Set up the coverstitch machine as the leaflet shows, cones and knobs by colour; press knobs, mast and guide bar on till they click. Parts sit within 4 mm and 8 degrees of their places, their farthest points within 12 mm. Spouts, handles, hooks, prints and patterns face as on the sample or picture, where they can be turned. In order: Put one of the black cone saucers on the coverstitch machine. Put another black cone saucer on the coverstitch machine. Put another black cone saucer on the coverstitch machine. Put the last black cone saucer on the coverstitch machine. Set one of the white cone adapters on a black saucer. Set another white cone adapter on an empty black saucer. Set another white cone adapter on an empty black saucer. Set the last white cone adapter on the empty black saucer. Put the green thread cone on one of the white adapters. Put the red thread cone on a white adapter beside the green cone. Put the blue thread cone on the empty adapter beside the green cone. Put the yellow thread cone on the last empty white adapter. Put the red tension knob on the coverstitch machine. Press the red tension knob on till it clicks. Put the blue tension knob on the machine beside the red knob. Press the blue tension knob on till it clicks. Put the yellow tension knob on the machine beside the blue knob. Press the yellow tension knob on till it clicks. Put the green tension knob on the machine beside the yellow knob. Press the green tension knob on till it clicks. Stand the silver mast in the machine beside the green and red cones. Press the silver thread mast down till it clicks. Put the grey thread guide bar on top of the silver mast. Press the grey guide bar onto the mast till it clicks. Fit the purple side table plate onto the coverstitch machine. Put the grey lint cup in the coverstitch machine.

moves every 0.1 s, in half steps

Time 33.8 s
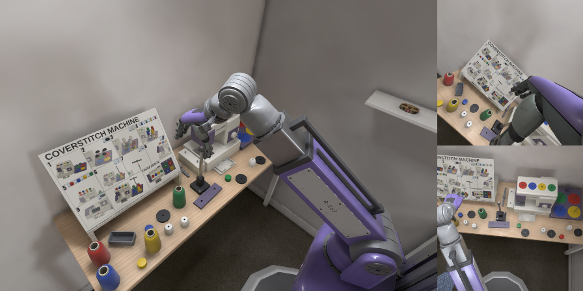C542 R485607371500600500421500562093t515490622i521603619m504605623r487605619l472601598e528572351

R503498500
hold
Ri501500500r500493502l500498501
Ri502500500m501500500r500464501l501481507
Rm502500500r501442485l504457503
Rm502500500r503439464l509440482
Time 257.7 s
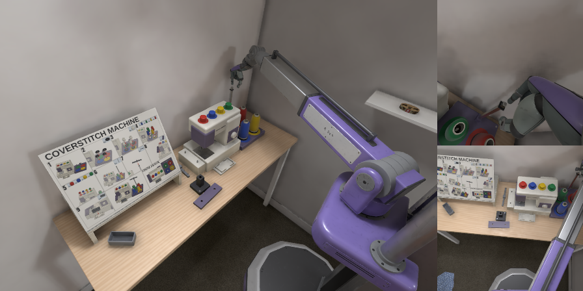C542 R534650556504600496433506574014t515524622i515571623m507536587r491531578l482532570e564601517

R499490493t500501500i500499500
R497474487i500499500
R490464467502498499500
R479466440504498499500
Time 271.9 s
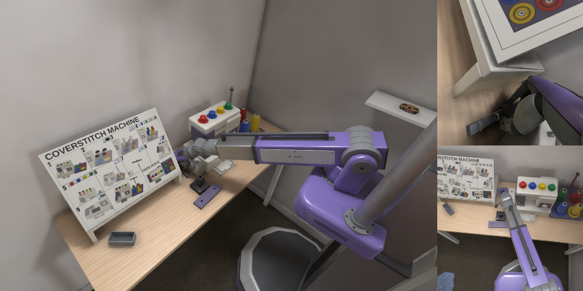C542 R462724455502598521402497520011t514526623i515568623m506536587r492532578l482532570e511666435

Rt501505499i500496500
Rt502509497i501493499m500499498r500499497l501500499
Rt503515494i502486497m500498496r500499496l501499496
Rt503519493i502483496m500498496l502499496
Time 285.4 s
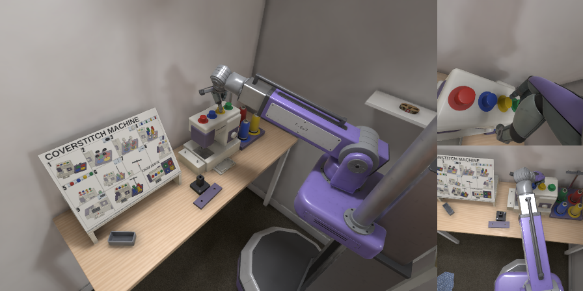C542 R507645481525597504474502597036t515510622i515585623m506537587r491531579l482532570e528599444

R468516388502480499500
R469520389500480500500
R471526388499480498500
R472532390500480497500
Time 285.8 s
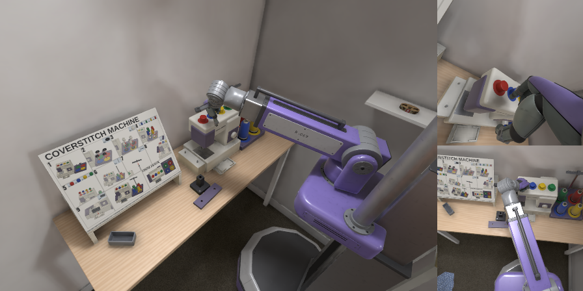C542 R501649460525596509461501592036t515510622i515585623m506537587r491531579l482532570e526602425

R474542396500478497500
R477554399502478499500
R481566408502480499500
R483576414500480497500
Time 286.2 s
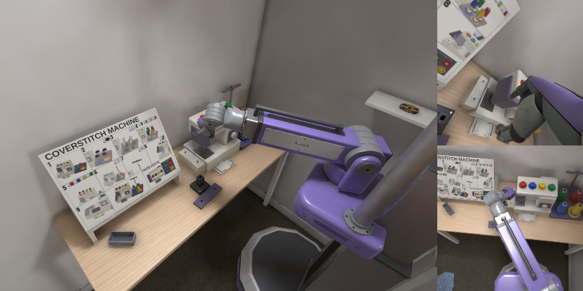C542 R496660440525596515449500586036t515510622i515585623m506537587r491531579l482532570e526611409

R485584420499482498500
R488588426499482498500
R490592426502482499500
R492592428502480499500
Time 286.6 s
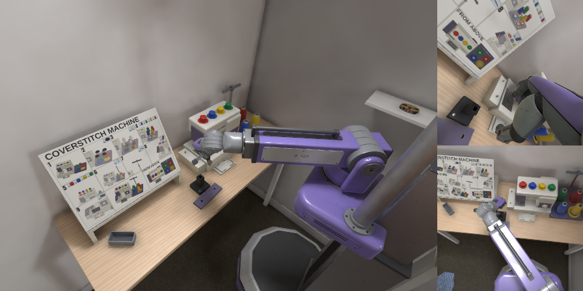C542 R494678426525595519438500579036t515510622i515585623m506537587r491531579l482532570e526625397

R492592428502480499500
R491592431499482498500
R492594432499482498500
R495594432502482499500
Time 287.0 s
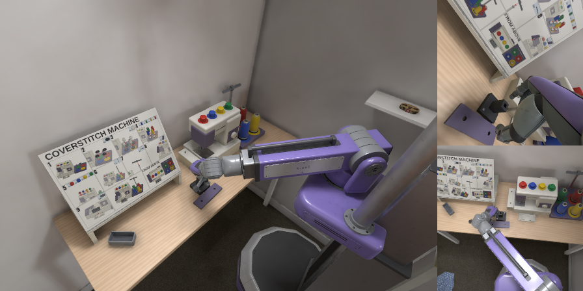C542 R492697412524594523429501570036t515510622i515585623m506537587r491531579l482532570e527640386

R496596437502484499500
R496592442502486499500
R496580460500490500500
R499562476498492501500
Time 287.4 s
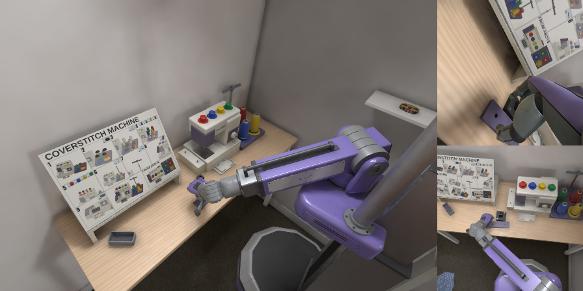C542 R491714402522594527423500564036t515510622i515585623m506537587r491531579l482532570e527655377

R501534492
hold
hold
R501498502
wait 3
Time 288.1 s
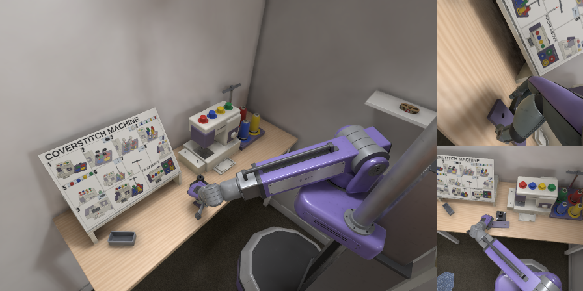C542 R491717401521594526422500563036t515510622i515585623m506537587r491531579l482532570e527659377

hold
R501500504
hold
R501498502
hold
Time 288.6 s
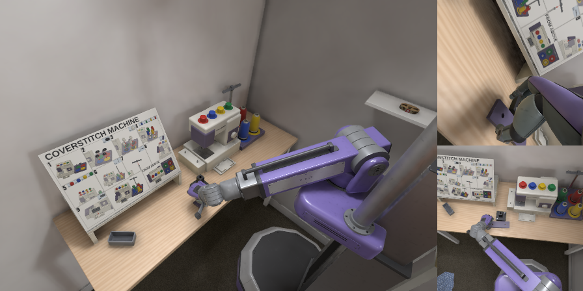C542 R491717402521594526422500563036t515510622i515585623m506537587r491531579l482532570e527659377

hold
R503514500
R504528502502500499500
R504534502
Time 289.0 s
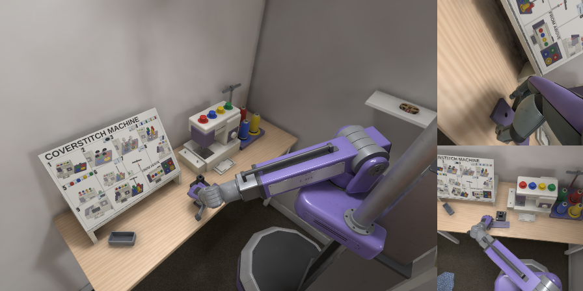C542 R491721402522594527422500563036t515510622i515585623m506537587r491531579l482532570e527661377

R503530500t500502500i500498500
R503520500t500505500i500495500
R501510502i500495500
R501504502i500494500
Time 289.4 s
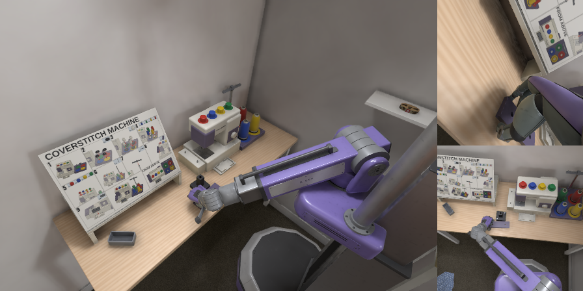C542 R491724402522594527422500563031t515513622i515580623m506537587r491531579l482532570e527665377

Rt500504500i499494500
Rt501507500i500495500
Rt501510500i500495500
Rt501504500i500495500
Rt502515497i502483498m500498496r501499496l501500498
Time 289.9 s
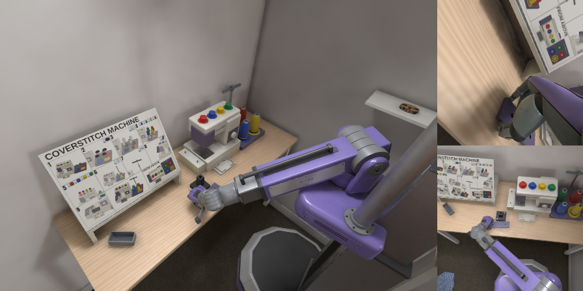C542 R491724401522594527422501563026t514515622i515576623m506537587r491531579l482532570e527665377

Rt503526493i503472494l501499496
Rt504530491i504470492m500498496r500499496l502499496
R501500502t504533490i504469491m500498496r500499496l502499496
R501498502i505469492m500498496r500499496l502500496
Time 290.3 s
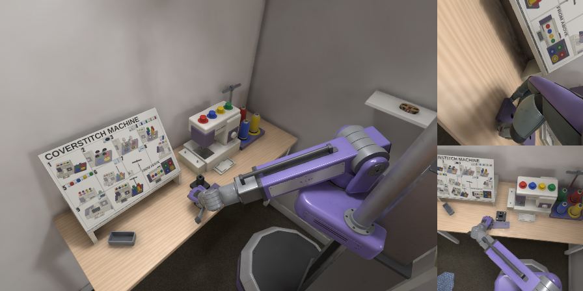C542 R491724401522594527422500563023t514515622i514573623m507534582r492530574l484531565e527665377

R501496502m500499496r500499496l501499496
R501494502m500499496r500499496l501499496
Rm500499496r500499496l500500497
Ri502467491m500499496r500499496
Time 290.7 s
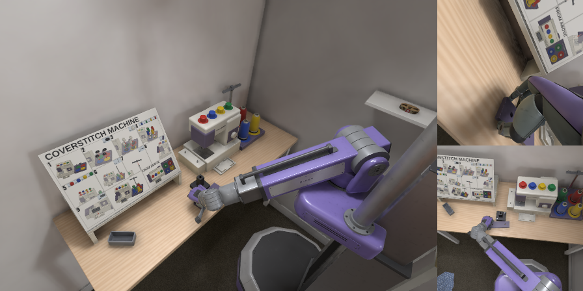C542 R491724402522594527423500563022t515516622i518574623m507533577r492529570l484530560e527665377

Rm500499496r500499496l500500498
Rt503531491m500499496r500499496l500500498
Rt503527493i502471493m500500496r500500496
R508498497t501518496i500480496m500500496r500500496l500501498
R516498488t501514497i500485497
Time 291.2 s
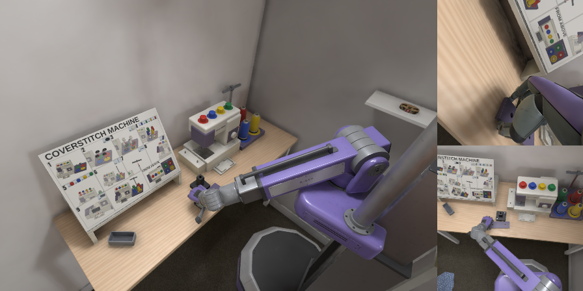C542 R492724401522594527422500563022t515516622i515574623m507532571r492528565l483531556e527665376

R527498479i501485498r500500497
R533498474r500501498
R536498474t501518496i502481497m500501500l501500501
R533498477t501520496i502477496
